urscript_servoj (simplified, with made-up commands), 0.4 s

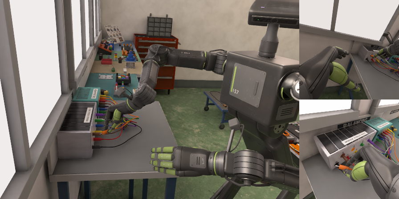R joints 96 25 -112 87 -127 85 -26, 621 -184 117, 44 11 -89, 25 -97 0, 1, tips 15 34 124, 16 55 126, 6 44 67, -10 40 59, -21 40 54. L joints 32 51 -27 100 102 -42 15, 526 162 191, -2 -85 -53, -96 17 -23, 96, tips 15 12 123, 21 -106 124, 4 -106 125, -13 -107 122, -28 -104 102. Torso joints 450. Base. Camera 872 685 602, -42 -83 -36, -90 42 6
right: servoj([1.6711, 0.4402, -1.9600, 1.5137, -2.2121, 1.4914, -0.4550])
right: rq_move(253)
right: set_thumb([0.015, 0.034, 0.124])
right: set_index([0.016, 0.055, 0.126])
right: set_middle([0.006, 0.044, 0.067])
right: set_ring([-0.010, 0.040, 0.059])
right: set_little([-0.021, 0.040, 0.054])
left: servoj([0.5649, 0.8853, -0.4752, 1.7403, 1.7766, -0.7393, 0.2600])
left: rq_move(0)
left: set_thumb([0.015, 0.012, 0.123])
left: set_index([0.021, -0.106, 0.124])
left: set_middle([0.004, -0.106, 0.125])
left: set_ring([-0.013, -0.107, 0.122])
left: set_little([-0.028, -0.104, 0.102])
set_torso([0.450])
set_base([0.000, 0.000, 0.0000])

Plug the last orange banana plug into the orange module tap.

right: servoj([1.6518, 0.4411, -1.9400, 1.4429, -2.1337, 1.6457, -0.3067])
right: rq_move(255)
right: set_thumb([0.017, 0.052, 0.118])
right: set_index([0.020, 0.036, 0.118])
right: set_middle([0.006, 0.044, 0.064])
right: set_ring([-0.010, 0.041, 0.057])
right: set_little([-0.021, 0.041, 0.052])
left: servoj([0.5640, 0.8853, -0.4752, 1.7403, 1.7767, -0.7391, 0.2594])
set_base([0.000, 0.000, 0.0002])
